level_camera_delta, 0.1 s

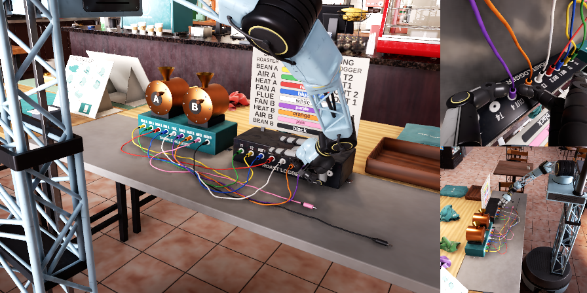R 287 539 1187, -18 72 67, -69 -58 43, 15, tips 0 -20 157, 30 118 163, 0 18 160, -30 122 160. Base. Camera 586, 1 36 93, 100 -3 0

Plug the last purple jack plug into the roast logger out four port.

R500493492500500500504t500497500i500505496m500502501r500503497 B500500500
